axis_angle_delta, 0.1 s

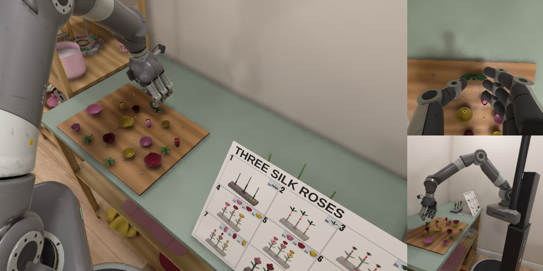R 467 520 96, 19 3 -98, 42 -91 5, 33, tips 0 -29 176, 30 27 178, 0 27 178, -30 27 177. Camera 268 -271 764, 31 60 -74, 91 -42 3

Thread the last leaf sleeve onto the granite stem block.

position: 0.0 0.0 -0.9; gripper: 1.5; thumb: 0.0 1.2 0.0; index: 0.0 -1.1 0.0; middle: 0.0 -1.3 -0.1; ring: 0.0 -1.1 0.0
